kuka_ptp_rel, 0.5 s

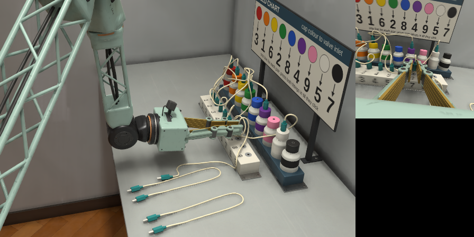R joints 34 50 124 -123 78 -5, 542 -680 939, -1 -99 -14, -100 1 0, 14. Torso joints 37. Base. Camera -421 -276 1630, 82 -20 -54, -24 -97 -1

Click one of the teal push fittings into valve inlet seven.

PTP_REL {A1 0.00, A2 1.14, A3 -0.19, A4 -0.16, A5 0.52, A6 0.81}
GRIP(0.0)
